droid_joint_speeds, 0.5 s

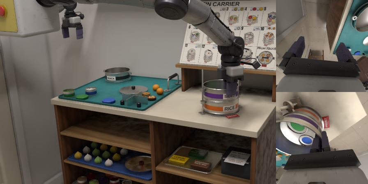R joints 71 74 -109 65 102 -54 23, 419 -669 98, 0 0 -100, -56 -83 0, 5. L joints 53 43 -50 92 64 -103 37, 559 300 238, 0 0 -100, 0 -100 0, 94. Torso joints 491. Base. Camera -860 -1215 532, 76 58 -29, 60 -80 -5

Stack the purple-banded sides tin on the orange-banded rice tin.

[-0.01, 0.00, 0.00, -0.01, 0.00, 0.01, 0.00, 0.80, 0.00, 0.00, 0.00, 0.00, 0.00, 0.00, 0.00, 0.00, 0.000, 0.000, 0.000, 0.000]
